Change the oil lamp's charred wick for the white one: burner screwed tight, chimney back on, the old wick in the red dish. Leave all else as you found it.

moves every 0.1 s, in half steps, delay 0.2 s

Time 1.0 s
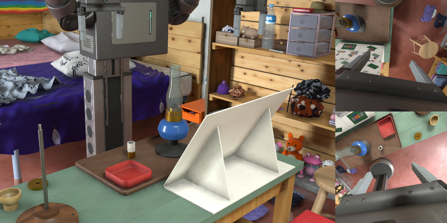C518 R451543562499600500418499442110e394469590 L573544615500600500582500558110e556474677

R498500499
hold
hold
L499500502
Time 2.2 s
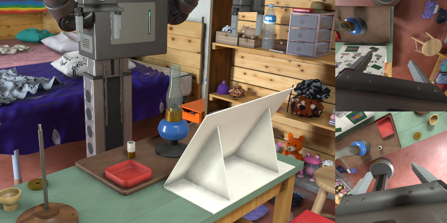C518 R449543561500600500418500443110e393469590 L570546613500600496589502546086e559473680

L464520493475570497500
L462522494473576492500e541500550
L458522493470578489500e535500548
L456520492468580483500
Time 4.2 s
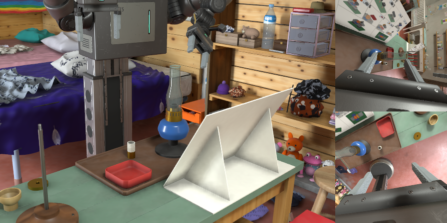C518 R449543561500600500418500443110e393469590 L525566606485549414429434475075e585495690

L467514496466528444500
L469510497470524450500e533644502
Re500502500 L473510498471518453500e525658507
L475506499473514458500e511658511
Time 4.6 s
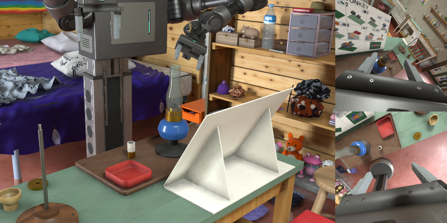C518 R449543561500600500418500443110e393469590 L517570605483532407405471507075e591521687

L479506499477512465500e502648518
L484504498482510474500e495620519
L490502498488506481500e492588516
L494500498492504488500e494552511
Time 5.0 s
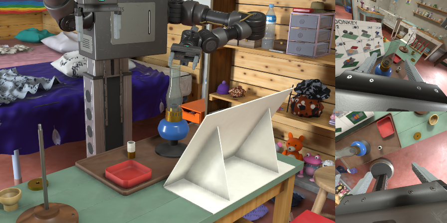C518 R449543561500600500418500443110e393470590 L513571605483523404402494516075e592549689

hold
L498498499
hold
hold
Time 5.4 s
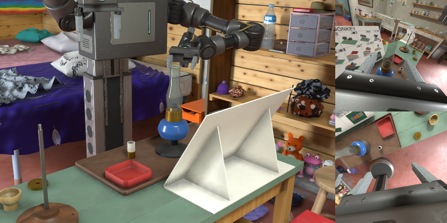C518 R449543561500600500418500443110e393470590 L512571604482521404402500518075e591556690

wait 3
L496502477500500500495
L489506451
L483512425
L480514413
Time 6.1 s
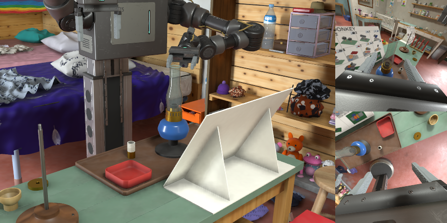C518 R449543562500600500418500443110e393470590 L511572599482521404402500518070e590554686

L483514416
L488512431
L491510450
L493508463
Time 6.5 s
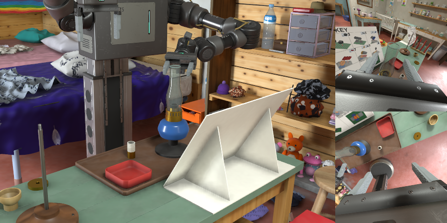C518 R449543561500600500418500443110e393470590 L508575584482521404402500518070e583552676

L495506479
hold
hold
L501498503500500500460
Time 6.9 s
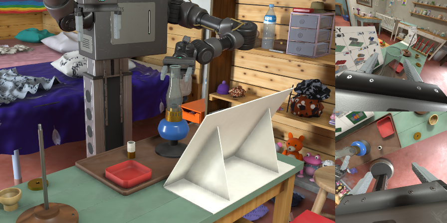C518 R449543561500600500418500443110e393470590 L507576577482521404402500518070e580552673

hold
hold
hold
hold
